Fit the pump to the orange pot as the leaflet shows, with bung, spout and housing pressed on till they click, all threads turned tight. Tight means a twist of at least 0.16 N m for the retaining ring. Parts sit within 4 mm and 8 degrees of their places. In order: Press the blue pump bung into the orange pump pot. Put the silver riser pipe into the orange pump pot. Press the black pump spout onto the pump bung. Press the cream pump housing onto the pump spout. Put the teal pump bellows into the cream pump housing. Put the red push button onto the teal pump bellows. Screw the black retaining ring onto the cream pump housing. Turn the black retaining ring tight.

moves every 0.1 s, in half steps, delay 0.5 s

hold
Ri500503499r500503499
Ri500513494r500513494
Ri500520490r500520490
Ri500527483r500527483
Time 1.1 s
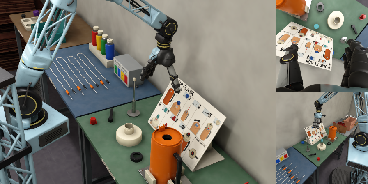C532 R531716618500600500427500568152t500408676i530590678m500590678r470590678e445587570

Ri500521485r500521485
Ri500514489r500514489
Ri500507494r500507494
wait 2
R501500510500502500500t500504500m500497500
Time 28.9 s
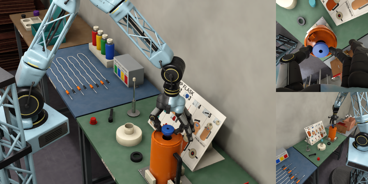C532 R535732551501600500596499473054t500456675i530595676m500533677r470595676e448588572

R500500500501500502500t500504500m500495500
Rt500507500m500491500
R502502499501500504500t500510500m500489500
Rt500512500m500489500
R502500499501500504500t500512500m500489500
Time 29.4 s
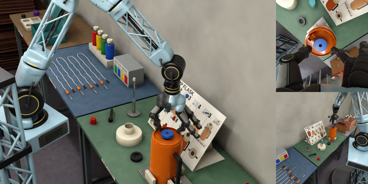C532 R536731550501600500596499473063t500455676i530622659m500541678r470619662e448588572

Rt500512500m500489500
R500500500501500502500t500512500m500494500
R500502500501500502500t500505500m500495500
R500504500t500505500
R500508500t500501500i500499501m500497499
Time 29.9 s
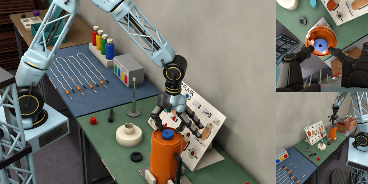C532 R536731551499600500596501473039t500466676i530625657m500528678r470624657e450589572

R500512500t500502500i500497503m500497499r500498501
R500514500t500502500i500500501m500499500r500500499
R500514500501502502500t500501500i500499501m500498500r500500499
R498514501t500501500i500499501r500499501
R500518500501500502500i500498502
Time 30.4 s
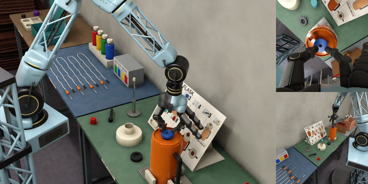C532 R536732551497600501596503473018t500477676i530625657m500518678r470624657e451590572

R498522501
R499526503501500504500r500496504
R499528503
R499528503
Ri500499501r500501499
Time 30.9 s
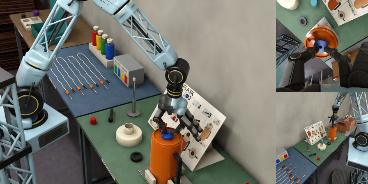C532 R536734550496600501596504473014t500479676i530622660m500516677r470623658e453591572

hold
hold
R496508501t500501500m500503502
R496496501t500493500i500502498m500511502r500502498
R497480503t500486500i500503497m500519502r500503497
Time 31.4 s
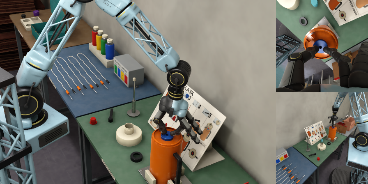C532 R536736550494600502596506473013t500478676i530622660m500514676r470619662e455592572

R497466505t500484500i500504496m500521501r500503497
R493462519500498500500
R487466540
R479480572499496498500i500503497
R471494600
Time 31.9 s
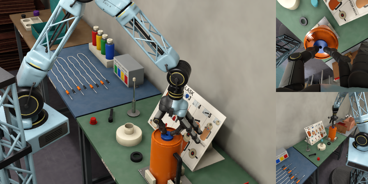C532 R536735550494600502596506473021t500475676i530621660m500519677r470622660e454592572

R466502616497494499500
R465504620499494496500i500503497
R465504620499492496500
R462504619499492496500i500503497
R463504621501492496500i500503497e470498539
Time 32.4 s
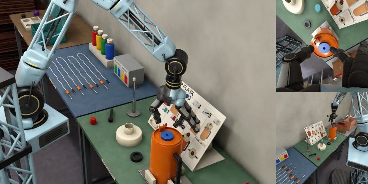C532 R531727565495600501597505475052t500462676i530620661m500537678r470624657e445587575

R463504621501492497500i500503497
R465504620501492497500i500503497
R465506620501492496500
R462506619501492496500i500505496
R463504621501492496500i500506495
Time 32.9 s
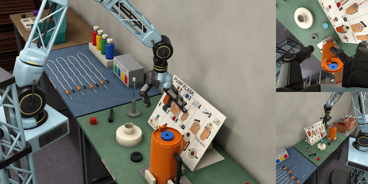C532 R523728594499600499598501481052t500462676i530618663m500537678r470624657e435585585

R465504620501492496500
R465506620501494496500i500505496
R465506620501494497500i500505496
R464506618501494497500i500505496
R467508607501496497500i500503497
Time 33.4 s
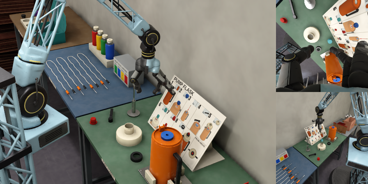C532 R513730627502600499599498488052t500462676i530617664m500537678r470624657e429586596

R472508591
R483514560502498499500
R491518532
R495514512
hold
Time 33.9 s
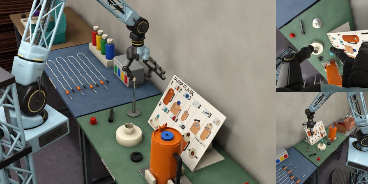C532 R504731660505600499600494494052t500462676i530623659m500537678r470624657e425591610

R499500498500500500500
hold
R500502500t500502500m500499500
R501512502t500505500m500495500
R501524502t500508500m500492500
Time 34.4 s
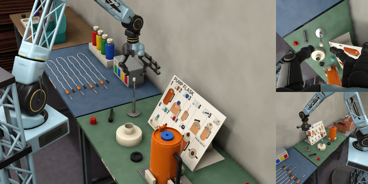C532 R500735672506600500600494495052t500461676i530624657m500537678r470624657e425594615

R501530502t500511500m500489500
R500528500t500512500m500489500
R500518500t500512500m500488500
R500510500t500512500m500488500
Rt500502499m500497499
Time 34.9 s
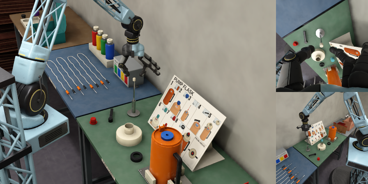C532 R500737672506600499600494495044t500465676i530624657m500533678r470624657e426595616

Rt500507497i500496504m500489496r500496504
Rt500502499i500500501m500496499r500501500
Rt500508498i500496503m500489497r500496503
Rt500513496i500495504m500482493r500495505
Rt500515494i500492506m500479490r500491507
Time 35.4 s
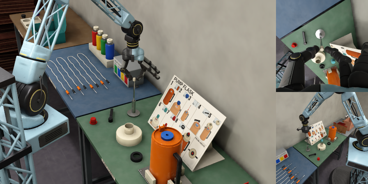C532 R500742672506600499600494495014t500480676i530624657m500517678r470624657e428597618

Ri500494505r500493505
Ri500496503r500492506
R500498500i500498501m500479491r500492505
R500486500i500498501r500492505
R500468500i500498501r500496503
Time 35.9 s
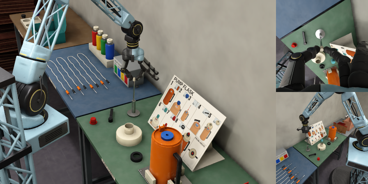C532 R500742672506600499600494495009t500482675i530614666m500515677r470617664e428597618

R500442500i500495503r500494503
R500418500i500495503r500497502
R501400497t500513495i500495503r500499500
R502388493i500496502r500499500
R510390472
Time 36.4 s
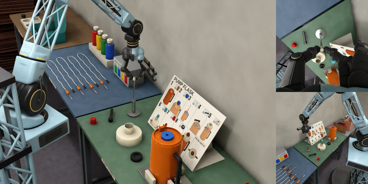C532 R500739672506600499600494495009t500482675i530608670m500515677r470606671e427596617

R517400446i500498501r500497502
R525418421500498500500i500497501r500496502
R528434405
R529450394499498503500i500497501r500499500
R532460389i500496501r500499500
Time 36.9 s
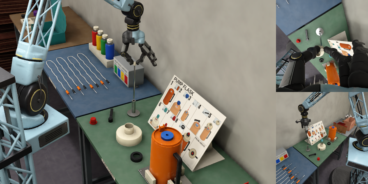C532 R501712669506600500600494495009t500482675i530601674m500515677r470601673e419587604

R533464387498498501500r500498501
R533464387
R533466387498498501500
R533466387
R533466387498498501500
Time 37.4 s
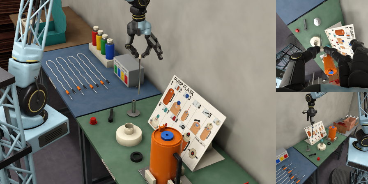C532 R508695644506600500600494496009t500482675i530597675m500515677r470598675e415579586

R531466387
R531466387498498501500
R533466387
R533466387
R533466387499498498500
